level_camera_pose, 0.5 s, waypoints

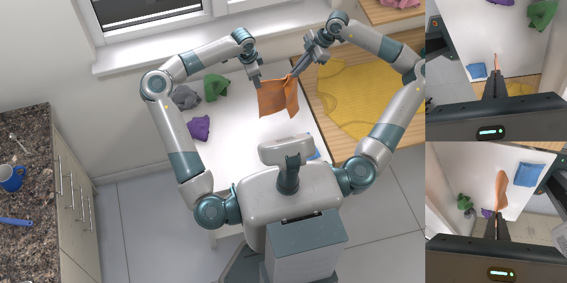R 199 1431 1171, -52 85 -12, 22 0 -98, 5. L 55 1445 1137, 20 98 4, -23 1 97, 3. Base. Camera 2536, -7 85 52, 100 8 0
R550858543448585488522500402005 L514861534520598504477501597003 B500500500

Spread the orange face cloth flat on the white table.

R550859541448585488522500402005 L514863532520598504478500597004
